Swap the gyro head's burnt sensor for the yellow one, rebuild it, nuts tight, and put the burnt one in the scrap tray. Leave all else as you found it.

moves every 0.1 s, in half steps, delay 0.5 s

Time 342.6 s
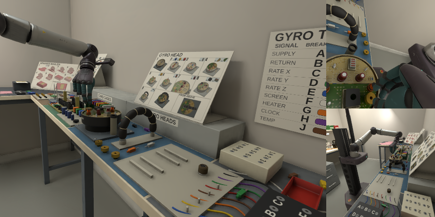C513 R423541445500600500517500401006t515538625i525562627m506556626r490540566l479539559e357474407

R496508494502378500500
R498502492500362500500
R500498492500358498500
R502498494500358498500
R500500494500358498500
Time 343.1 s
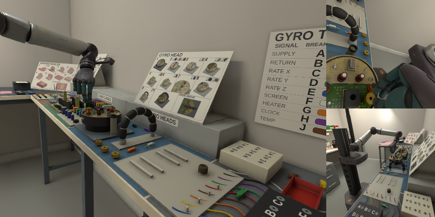C513 R423541445500600500521500402004t515538625i523557626m506557626r490540566l479539559e356473407

R500500494502358498500
R500500494502368498500
R500500496502382500500
R500500496502396500500
R502498498502412500500
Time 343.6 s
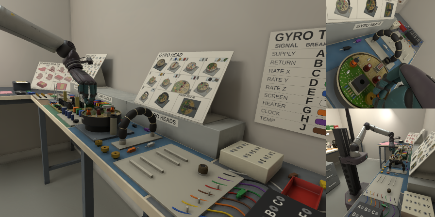C513 R423541444499600500593501463004t515538625i523556626m506557626r490540566l479539559e344457388

R502496498504426498500e591470451
R502494498504438498500
R502496498502442500500e577488466
R502496496502444500500
R504496496502444500500
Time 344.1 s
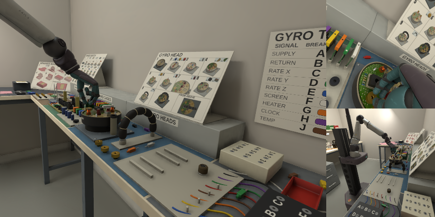C513 R423542444499600499584502554004t515538625i523556626m506557626r490540566l479539559e360439368

R502496496502446500500e573500474
R502496498500446500500
R500498500500448500500
R502496500502448500500
R502498498502432502500
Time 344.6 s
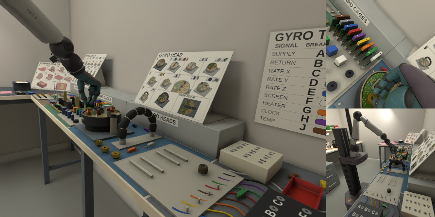C513 R423542444500600499548501588004t515538625i523556626m506557626r490540566l479539559e379434359

R502498498500402502500
R502498500500376502500
R504498500502362500500
R504500498502360502500
R502500498500358500500
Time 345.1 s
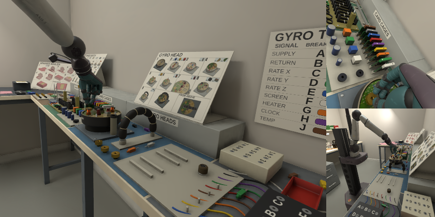C513 R423542444501600499510501599004t515538625i523556626m506557626r490540566l479539559e393435355

R502504498498358500500e570580584
R500510500498358500500
R500520498496358500500
R498532500496358498500
R500534498498410498500
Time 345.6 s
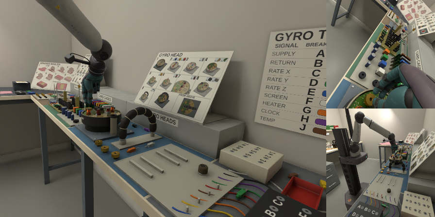C513 R423541445501600501431500572004t515538625i523556626m506557626r490540566l479539559e413443359

R500526498498500498500
R502514494498582498500
R504512494498626498500
R504512496498640500500e474430421
R504512496498644500500i501502500
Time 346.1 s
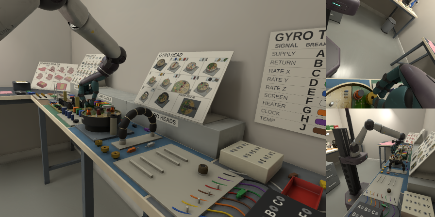C513 R424544445499600501403500474004t515538625i523556626m506557626r490540566l479539559e425461377

R502512494498644500500i501503500
R502510494498644498500
R502510492498644498500i501504501
R500510492498644498500
R498510490500628500500i501505502
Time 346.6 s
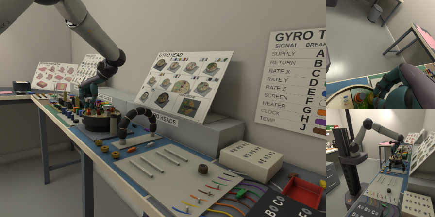C513 R423546445500600501401499517003t515537625i523554625m506556625r490540566l479539559e424455370

R498510492500600500500
R498510492500574500500i501505502
R498512494498560500500i501505502m500501501
R496512494498556500500i501506502
R496512494498554500500e423498532
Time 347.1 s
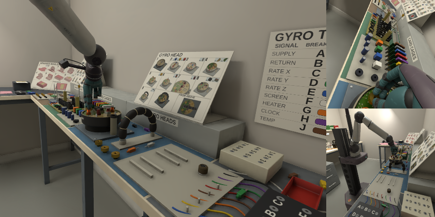C513 R423546445500600500467500595003t515537625i523554624m506556624r490540566l479539559e407440357

R496512494498552500500i501506503e419502534
R496512494498550500500i502507503e415508538
R496514494498550500500e409512545
R496514496498550500500m500499501e405518547
R496514496498550500500i502508502e405524547
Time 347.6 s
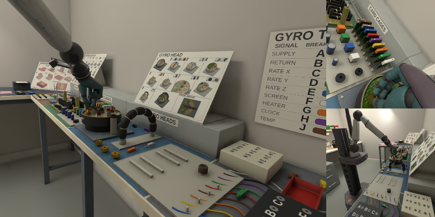C513 R424546444500600501527499596003t515538625i523555625m506557625r490540566l479539559e390435358

R496514496496558500500e397534551
R496516496496574502500i502509502e376554564
R496514496498590500500e362574574
R494514496498608500500e362596582
R494512498498624500500i502510502e387610591
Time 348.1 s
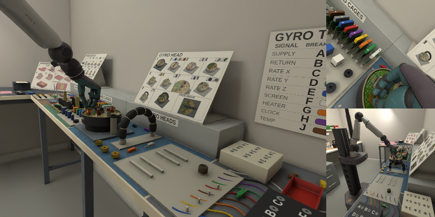C513 R423546444500600501561499580003t515538625i523554625m506558626r490540566l479539559e372436365

R494512500498636500500
R496512502498640500500
R496512502500642500500
R498512502500642500500
R498512504500644500500
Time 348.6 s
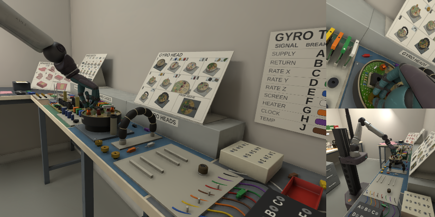C513 R423546444500600501594500534003t515538625i523555625m506556625r490540566l479539559e347447377

R500512504500642502500
R500494502500612502500
R502466500500566502500
R502456500i501505502
R500460496i499496499m500500499
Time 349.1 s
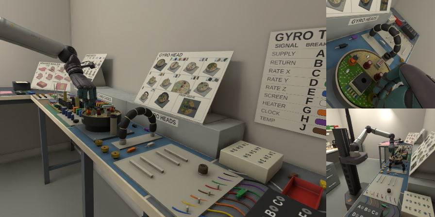C513 R423546444501600500577500437004t515538625i524557625m506556625r490540566l479539559e340471399

Ri499493499
Ri499494498
hold
hold
R500502498502472500500
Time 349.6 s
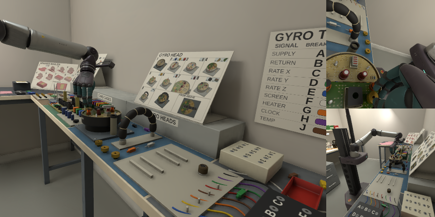C513 R423543445500600499517499401008t515538625i525564627m506557626r490540566l479539559e355479410

R498506498502426500500
R496508496502384498500e410456439
R496504494500364498500e408438417
R498500492500358498500
R500498494500358498500
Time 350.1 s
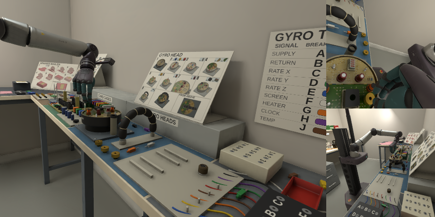C513 R423540445500600500517500401004t515538625i524557625m506557625r490540566l479539559e355478409

R502500494500358498500
R502500494500358498500
R502500494502366498500
R500500494502378498500
R500500496502392498500
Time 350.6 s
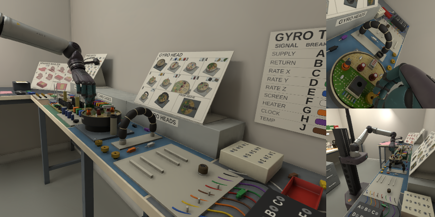C513 R423542445499600500580501441004t515538625i524557625m506557625r490540566l479539559e340467396

R500498498502410498500
R500496498502430500500e602460445
R502494498504442500500e583474458
R502496498502450500500
R502496496502452500500
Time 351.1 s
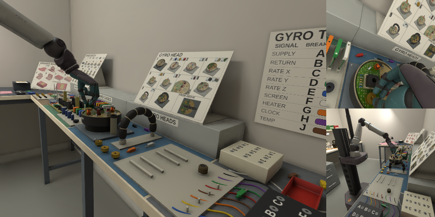C513 R423542444499600499593501538004t515538625i524557625m506557625r490540566l479539559e349444374

R502496496502452500500
R502496496502450500500
R502496498502448500500
R502496498500446500500
R502496498500446500500
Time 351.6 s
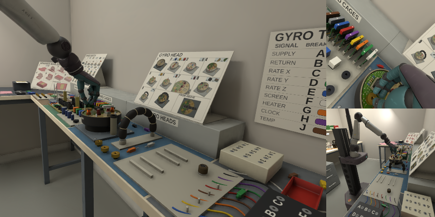C513 R423542444500600499559500581004t515538625i524557625m506557625r490540566l479539559e371435362

R500496498502446500500
R500498498502430502500e562514500
R502498500500400502500
R504500500500374500500
R504500500500362500500
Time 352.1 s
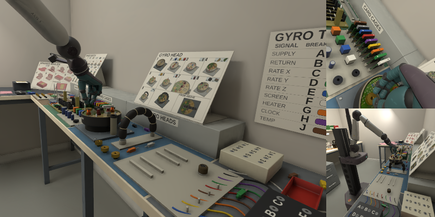C513 R423542444501600500525500597004t515538625i524557625m506557625r490540566l479539559e388434356

R504500500500358502500
R502500498500358502500
R502504498500358500500
R500510498498358500500
R500520500498358498500e531584599
